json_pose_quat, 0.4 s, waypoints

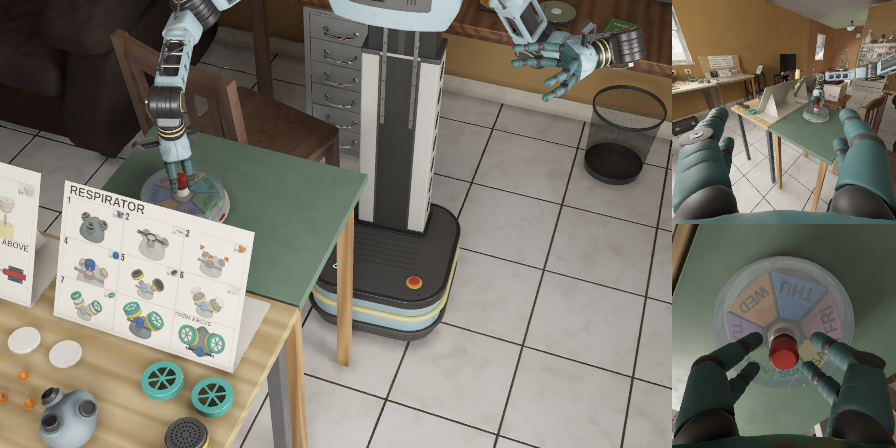R 498 -392 98, 0 0 -100, -83 -56 0, 48, tips 19 -29 131, 19 35 130, -19 28 131, -19 -36 130. L 290 349 396, 58 -81 -7, -81 -58 -2, 112, tips 19 66 131, 19 -66 131, -19 -66 131, -19 66 131. Base. Camera 1819 370 1451, -67 -20 -71, -28 96 0
{"right": {"position": [0.498, -0.392, 0.098], "rotation": [0.001, 0.884, -0.468, 0.000], "gripper": 0.048, "thumb": [0.019, -0.029, 0.131], "index": [0.019, 0.035, 0.130], "middle": [-0.019, 0.028, 0.131], "ring": [-0.019, -0.036, 0.130]}, "left": {"position": [0.290, 0.349, 0.396], "rotation": [0.305, 0.647, -0.341, 0.610], "gripper": 0.112, "thumb": [0.019, 0.066, 0.131], "index": [0.019, -0.066, 0.131], "middle": [-0.019, -0.066, 0.131], "ring": [-0.019, 0.066, 0.131]}, "base": [0.000, 0.000, 0.000]}

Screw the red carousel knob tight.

{"right": {"position": [0.498, -0.392, 0.100], "rotation": [0.001, 0.883, -0.469, 0.000], "gripper": 0.040, "thumb": [0.019, -0.028, 0.131], "index": [0.019, 0.028, 0.131], "ring": [-0.019, -0.028, 0.131]}}
